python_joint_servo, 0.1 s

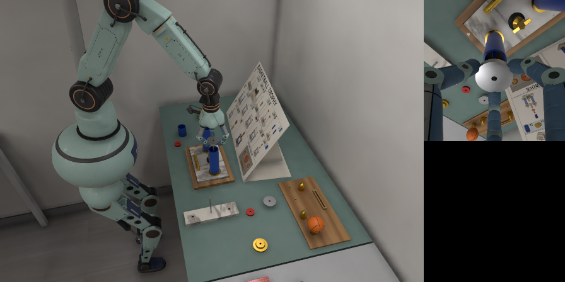R joints 24 21 116 5 37 -48, 384 -173 200, 0 0 -100, 94 35 0, 41, tips 0 -29 146, 24 14 146, -25 15 146. Torso joints 291. Base. Camera 213 -1072 1010, 14 74 -66, 97 -22 -4
arm.servo_j([0.414, 0.359, 2.029, 0.079, 0.648, -0.832])
arm.gripper.move(0.041)
arm.move_thumb(0.000, -0.029, 0.146)
arm.move_index(0.024, 0.014, 0.146)
arm.move_middle(-0.025, 0.015, 0.146)
torso.move(0.291)
base.move(0.000, 0.000, 0.000)

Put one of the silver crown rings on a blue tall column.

arm.servo_j([0.413, 0.376, 2.031, 0.081, 0.629, -0.833])
arm.gripper.move(0.027)
arm.move_thumb(0.000, -0.019, 0.143)
arm.move_index(0.012, 0.006, 0.141)
arm.move_middle(-0.012, 0.007, 0.141)
